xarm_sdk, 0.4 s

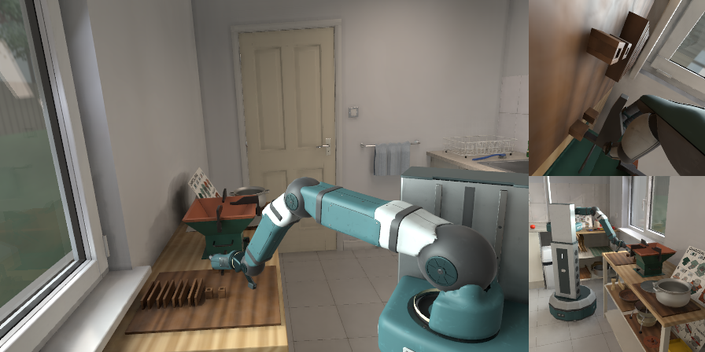R -170 -766 89, -76 -58 -28, 61 -80 1, 21, tips 15 29 124, 21 65 126, 4 65 125. Base. Camera 645 50 668, -78 -58 -23, -58 81 -6
arm.set_servo_cartesian([-170.4, -766.2, 89.2, 178.8, 73.6, 36.1])
arm.set_gripper_position(188)
arm.move_thumb(15.0, 28.8, 124.2)
arm.move_index(21.2, 64.8, 125.6)
arm.move_middle(4.0, 65.2, 124.8)
base.move(0.0, 0.0, 0.0)

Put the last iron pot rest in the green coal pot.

arm.set_servo_cartesian([-169.3, -766.0, 84.7, 178.8, 73.6, 36.1])
arm.set_gripper_position(116)
arm.move_thumb(15.0, 32.8, 124.2)
arm.move_index(21.2, 58.8, 124.6)
arm.move_middle(4.0, 61.2, 124.8)
